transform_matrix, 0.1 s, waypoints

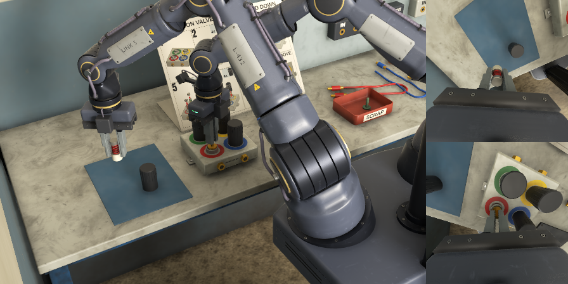R 489 174 82, 0 0 -100, 42 -91 0, 7. L 491 421 139, 0 0 -100, -59 -81 0, 23. Base. Camera -525 679 860, 73 -37 -57, -48 -88 -5
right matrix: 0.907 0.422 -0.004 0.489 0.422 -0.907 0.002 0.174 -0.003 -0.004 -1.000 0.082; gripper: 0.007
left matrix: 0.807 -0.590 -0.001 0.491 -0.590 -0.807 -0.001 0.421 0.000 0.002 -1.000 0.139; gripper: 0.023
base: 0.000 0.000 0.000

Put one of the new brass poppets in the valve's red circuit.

right matrix: 0.910 0.414 -0.003 0.489 0.414 -0.910 0.003 0.174 -0.002 -0.004 -1.000 0.075; gripper: 0.000
left matrix: 0.807 -0.591 0.000 0.491 -0.591 -0.807 0.002 0.421 -0.001 -0.002 -1.000 0.140; gripper: 0.000
